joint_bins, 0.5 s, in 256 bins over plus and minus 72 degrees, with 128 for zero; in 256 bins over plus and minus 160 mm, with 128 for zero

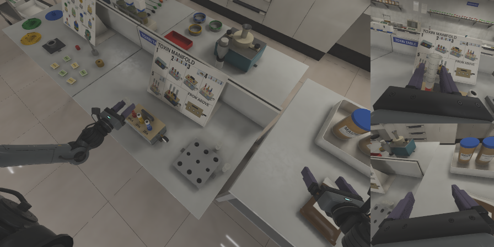R joints 94 81 -122 128 -9 -35 -86, 512 -307 279, 80 17 -58, 21 -98 0, 94. L joints -13 75 -48 100 54 0 -114, 461 470 189, 99 -7 -9, -7 -100 0, 39. Torso joints 762. Base. Head 29 63. Camera 215 31 835, 40 22 -89, 49 -87 0

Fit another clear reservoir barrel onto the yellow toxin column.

128 128 128 128 128 128 128 255 123 132 127 132 134 128 128 106 128 128 128 128 128 128
